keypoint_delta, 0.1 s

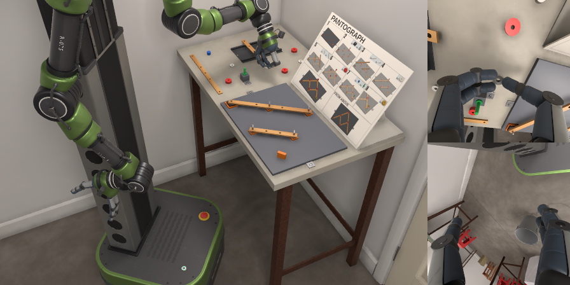R -436 1151 947, -53 85 4, 80 52 -30, 126, tips 0 -75 146, 12 74 147, -12 74 147. L 169 1021 1501, 2 100 -4, 55 -4 -83, 8, tips 0 14 129, 12 -11 131, -12 -11 130. Base. Camera 1869, -3 69 73, 100 4 0

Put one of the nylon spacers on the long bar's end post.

R500500500500500500500500500 L505491490497501504502501496t500499499i500501499m500501500 B500500500
